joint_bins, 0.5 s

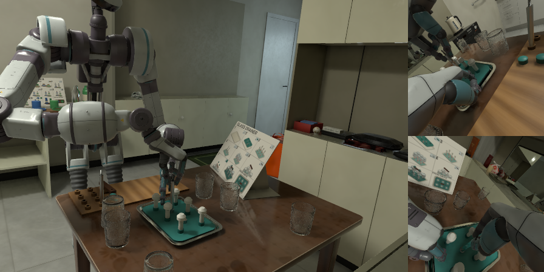R joints 70 27 -79 107 42 -59 30, 594 134 143, 1 2 -100, 63 77 2, 0, tips 20 44 153, 24 69 155, 9 56 78. L joints -1 19 -7 125 22 -67 -8, 464 174 24, 3 -3 -100, -91 41 -4, 0, tips 45 -95 117, 40 -136 149, 8 -50 80. Torso joints 536. Base. Camera 1494 -330 572, -81 53 -24, 53 85 7

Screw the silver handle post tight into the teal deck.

128 127 128 128 127 127 128 0 128 137 123 130 119 123 128 128 128 128 128 128 127 128 128 128 0 128 128 128 128 128 128 128 128 128 128 128 128 128
